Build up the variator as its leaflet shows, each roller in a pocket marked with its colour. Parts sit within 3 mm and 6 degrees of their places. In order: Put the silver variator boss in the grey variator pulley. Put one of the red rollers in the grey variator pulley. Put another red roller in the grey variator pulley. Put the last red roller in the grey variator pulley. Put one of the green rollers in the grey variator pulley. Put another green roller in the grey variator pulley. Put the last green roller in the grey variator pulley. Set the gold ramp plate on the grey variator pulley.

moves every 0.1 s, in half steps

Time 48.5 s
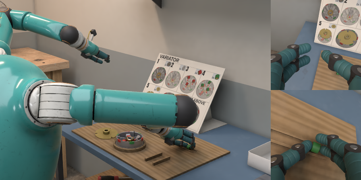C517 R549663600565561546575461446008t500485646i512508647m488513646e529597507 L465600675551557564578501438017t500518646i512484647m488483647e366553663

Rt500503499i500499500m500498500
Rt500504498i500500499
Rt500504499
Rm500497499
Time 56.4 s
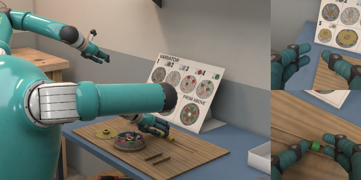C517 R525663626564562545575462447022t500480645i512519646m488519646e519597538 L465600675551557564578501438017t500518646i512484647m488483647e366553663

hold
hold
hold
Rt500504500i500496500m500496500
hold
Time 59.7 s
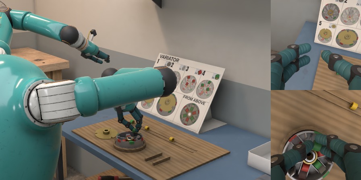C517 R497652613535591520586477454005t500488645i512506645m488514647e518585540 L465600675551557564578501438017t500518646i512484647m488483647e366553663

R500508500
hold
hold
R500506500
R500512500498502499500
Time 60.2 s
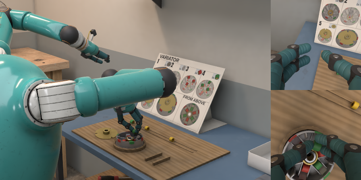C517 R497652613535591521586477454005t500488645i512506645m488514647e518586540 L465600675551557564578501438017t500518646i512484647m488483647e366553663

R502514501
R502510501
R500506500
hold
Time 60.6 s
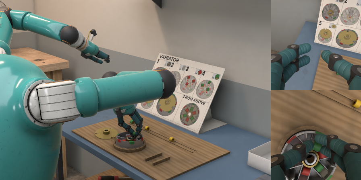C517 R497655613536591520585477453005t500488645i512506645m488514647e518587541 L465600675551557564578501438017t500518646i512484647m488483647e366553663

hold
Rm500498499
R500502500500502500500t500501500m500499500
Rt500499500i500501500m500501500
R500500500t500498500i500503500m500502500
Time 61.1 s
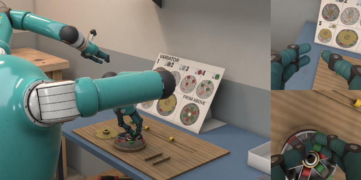C517 R497655613536591519585477452006t500487645i512506645m488514647e518587541 L465600675551557564578501438017t500518646i512484647m488483647e366553663

Rt500496500i500504500m500504500
Rt500496500i500504500
Ri500506501m500501500
Ri500506501
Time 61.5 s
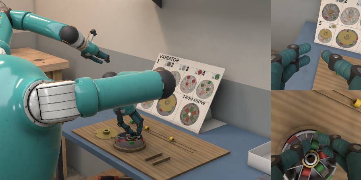C517 R497655613536591519585477452014t500483645i512510645m488518647e518587541 L465600675551557564578501438017t500518646i512484647m488483647e366553663

Rm500499500
hold
Ri500502500
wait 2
R499478504502500497500
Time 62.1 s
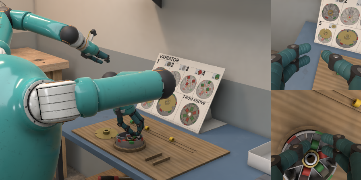C517 R497655613536591519585477452017t500483645i512516646m488517647e518587541 L465600675551557564578501438017t500518646i512484647m488483647e366553663

R496460515505498494500
R493462548509498489500
R490480578514498483500
R486492596516498479500
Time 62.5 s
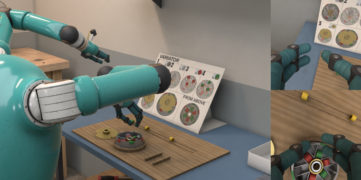C517 R496648622543587525583473452017t500483645i512517646m488517647e513584547 L465600675551557564578501438017t500518646i512484647m488483647e366553663

R485498600517498478500
R487502601517498478500
R487502601519496479500
R487504601519496479500
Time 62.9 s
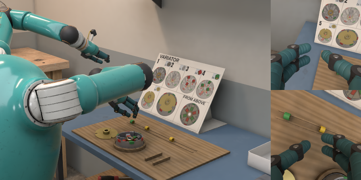C517 R494648644555575536579466449017t500483645i512517646m488517647e500587561 L465600675550557564578501438017t500518646i512484647m488483647e366553663

R485508600517498478500
R487520591516498479500
R489532575516496482500
R494540541514496485500
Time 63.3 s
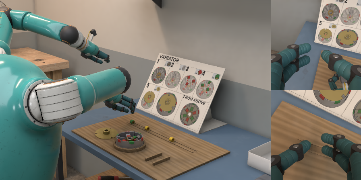C517 R491652663564562544575461446017t500483645i512517646m488517647e482594572 L465600676550557564578501438017t500518646i512484647m488483647e366553663

R497542513510498487500
R500528503
R500510500
hold
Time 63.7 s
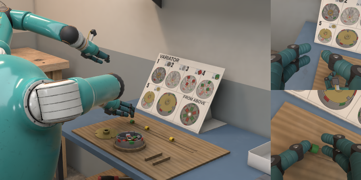C517 R491657665567557547573460445017t500483645i512517646m488517647e478599573 L465600675551557564578501438017t500518646i512484647m488483647e366553663

hold
R510514500t500497500i500502500m500502500
R517526501
R514530501
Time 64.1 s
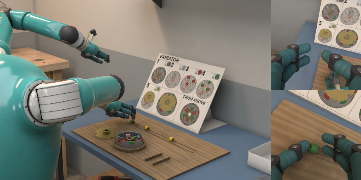C517 R493660665567557547573460445020t500481645i512518646m488518647e478600572 L465600675551557564578501438017t500518646i512484647m488483647e366553663

R506524502
R502514501
R502504501
hold
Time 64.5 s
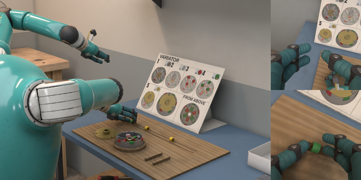C517 R493663666567557547573460445022t500480645i512518646m488519647e477603572 L465600675551557564578501438017t500518646i512484647m488483647e366553663

hold
Rt500504500i500496500m500495500
Rt500505500
Ri500496500m500494500
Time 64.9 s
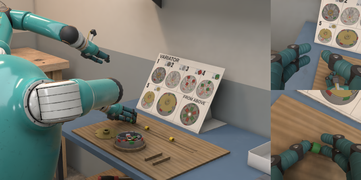C517 R494664666567557547573460445014t500484645i512515646m488515647e477603572 L465600675551557564578501438017t500518646i512484647m488483647e366553663

Rt500505500i500496500m500494500
Rt500505500i500496500m500494500
Rt500502500i500496500m500497499
Rt500499500i500495500m500499499
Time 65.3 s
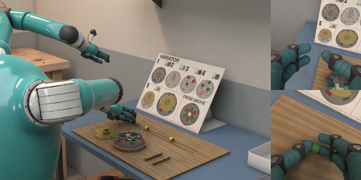C517 R494664666567557547573460445009t500486646i512511646m488512647e477603572 L465600675551557564578501438017t500518646i512484647m488483647e366553663

Ri500495500
Ri500495500
Ri500495500
Rt500504499i500499499m500497499
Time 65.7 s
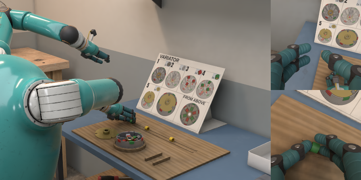C517 R494664666567557547573460445007t500485646i512506647m488512647e477603572 L465600675551557564578501438017t500518646i512484647m488483647e366553663

Ri500501499
Rt500504499i500501500m500496499
hold
hold
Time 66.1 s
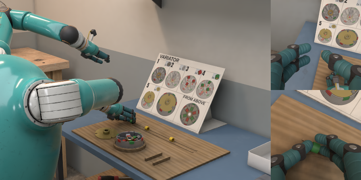C517 R494664666567557547573460445006t500487646i512506646m488512647e477603572 L465600675551557564578501438017t500518646i512484647m488483647e366553663

R500476500500506503500
R500450500499512507500
R499436494499520512500
R496440482498528516500
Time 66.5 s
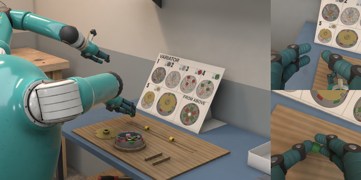C517 R493654664568561540569464437006t500487646i512506646m488512647e477598573 L465600675551557564578501438017t500518646i512484647m488483647e366553663

R495450464498534519500
R495464448497534520500
R494480437497532520500
R494490432498534519500
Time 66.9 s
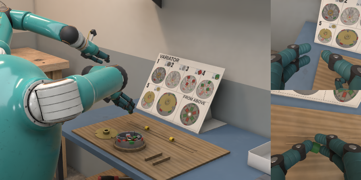C517 R492647653566572522557472422006t500487646i512506646m488512647e481591572 L465600675551557564578501438017t500518646i512484647m488483647e366553663

R494498432498534519500
R493500431495534519500
R493500431495534519500
R493502431498534519500
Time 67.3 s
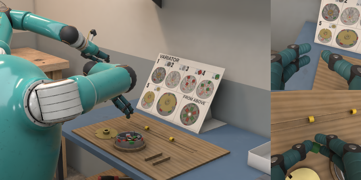C517 R491646638559581505539477411006t500487646i512506646m488512647e488591569 L465600676551557564578501438017t500518646i512484647m488483647e366553663

R494502432498534519500e537494478
R494502432497532520500e537478478
R494500432495532519500e537470475
R496504431497534520500e538468474
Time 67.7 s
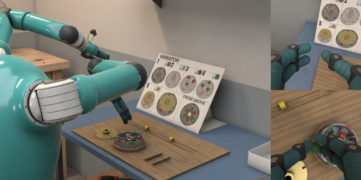C517 R489647623546588491520479404006t500487646i512506646m488512647e497587564 L465600675551557564578501438017t500518646i512484647m488483647e366553663

R494508432497534520500e538470471
R496514436496532518500e533472470
R496526456497522513500e520482480
R499534479498512509500e509500492
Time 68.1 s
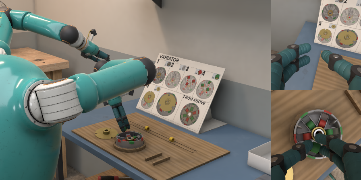C517 R488651611534592482504479402006t500487646i512506646m488512647e504582558 L465600675551557564578501438017t500518646i512484647m488483647e366553663

R499526492
hold
hold
hold
R499506502
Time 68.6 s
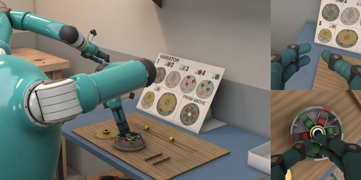C517 R488653610532593481503479402006t500487646i512506646m488512647e504583558 L465600675551557564578501438017t500518646i512484647m488483647e366553663

R499512502500498500500
R498516499
R498514499500498500500
hold
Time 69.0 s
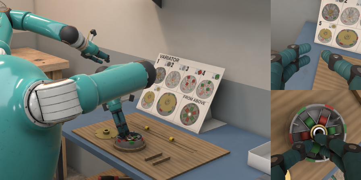C517 R488656610532593481504479402006t500487646i512506646m488512647e504584558 L465600675551557564578501438017t500518646i512484647m488483647e366553663

hold
hold
Rt500501500m500497499
Rt500501500m500499500
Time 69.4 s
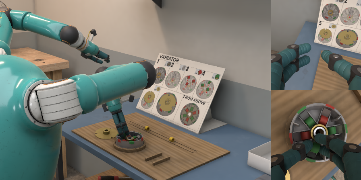C517 R488656611532593481505479402006t500486646i512506646m488512647e504584558 L465600675551557564578501438017t500518646i512484647m488483647e366553663

Rt500499500i500502500m500502500
Rt500497500i500503500m500503500
Rt500496500i500505500m500504500
Rt500496499i500508500
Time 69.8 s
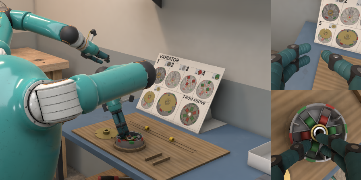C517 R488656611532593481505479402013t500483646i512510646m488516647e504584558 L465600675551557564578501438017t500518646i512484647m488483647e366553663

Rt500499499i500507500m500502499
Ri500505500
hold
hold
hold
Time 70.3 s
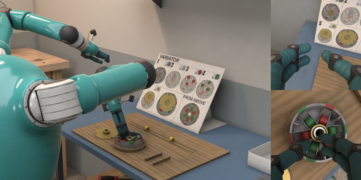C517 R488656611532593481505479402017t500482645i512516646m488517646e504584558 L465600675551557564578501438017t500518646i512484647m488483647e366553663

R500476500500498500500 L501518486496504505500t500508500i500491500m500492500
R501448498501496496500 L503536467494506511500t500512500i500487500m500488500
R512424491505492491500 L504550455491510518500t500511500
R526416480508490486500 L507558449488514526500
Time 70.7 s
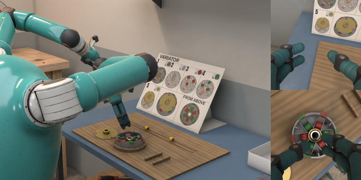C517 R489644609537592485508481402017t500482645i512516646m488517646e505578556 L465608668548566558574505433039t500529646i512473647m488473647e370553664

R549424462511488483500 L506560447487518530500
R569440450511486483500 L507560445487518530500
R579452445511484483500 L507560445485518529500e548494497
R579454445511486483500 L506562447485518529500e549494495
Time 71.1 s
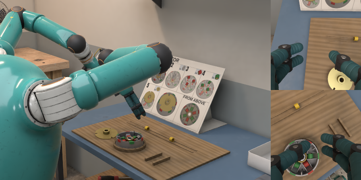C517 R504631599550587498517488402017t500482645i512516646m488517646e515567542 L467621656539580545563512423042t500530646i512471647m488471647e379552664

R578452442511486483500 L505560448485518529500
R578454442509486485500 L506562447485518532500
R579452445511486483500 L506560447487516530500
R581454444509486482500 L507562445485516529500
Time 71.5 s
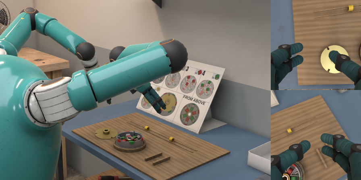C517 R522621587560579511526494404017t500482645i512516646m488517646e523561521 L467635644524592532549516415042t500530646i512471647m488471647e392553663

R580454443509486482500 L506562447485518529500
R578454442511486483500 L507562449485518529500
R579454445511486483500e501490382 L506566457485516529500e565524485
R580454443511486483500e491490381 L506568466486516527500
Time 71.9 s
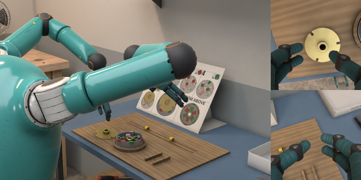C517 R539611576568570524535497407017t500482645i512516646m488517646e525559496 L468649634507598519535516407042t500530646i512471647m488471647e406558660

R580454443512486481500 L504560482490514523500
R577454443512486481500 L501546496492510517500
R567462450509488485500 L499526502495506509500
R554468461507490488500 L500508503498502503500
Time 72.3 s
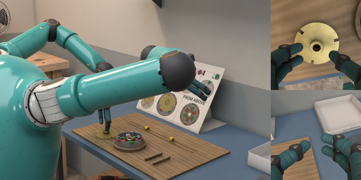C517 R554601565572559536544500410017t500482645i512516646m488517646e521560472 L468657632498599514527514405042t500530646i512471647m488471647e413564659

R532482479
R511494493501498498500
hold
L500500500
hold
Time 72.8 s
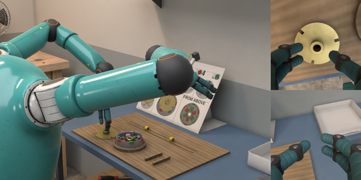C517 R557600563573557537546500411017t500482645i512516646m488517646e519560467 L468657632498599514527514405042t500530646i512471647m488471647e413564659

hold
L502516501t500497499i500502499m500502499
L503530502499500502500t500494499i500504499m500505499
L502534504t500498500i500501500m500501500
